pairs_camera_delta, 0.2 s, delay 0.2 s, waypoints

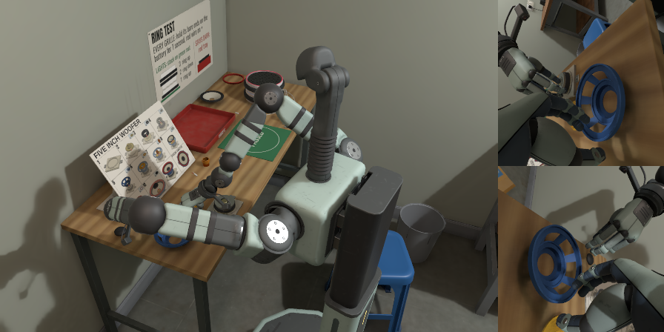R -200 160 1426, -14 55 82, -94 18 -28, 34, tips 13 17 105, 20 63 105, 5 62 105, -8 34 56. L -323 203 1375, -17 53 83, -90 26 -35, 33, tips 13 -17 105, 20 -62 105, 5 -62 105, -8 -34 56. Base. Camera 1089, 1 -79 -61

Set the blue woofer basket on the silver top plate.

R: position x=-12 y=+7 z=-12 rotation rx=+2.3 ry=-4.3 rz=-3.4 grip=+1 thumb thumb_x=+0 thumb_y=+0 thumb_z=+0 index index_x=+0 index_y=-1 index_z=+0 middle middle_x=+0 middle_y=+0 middle_z=+0 ring ring_x=+0 ring_y=+0 ring_z=-1 | L: position x=+1 y=+0 z=+0 rotation rx=+0.0 ry=-0.2 rz=+0.0 grip=+1 thumb thumb_x=+0 thumb_y=+0 thumb_z=+0 index index_x=+0 index_y=+0 index_z=+0 middle middle_x=+0 middle_y=+0 middle_z=+0 ring ring_x=+0 ring_y=+0 ring_z=-2 | base forward=+0 left=+0 turn_left=+0.0
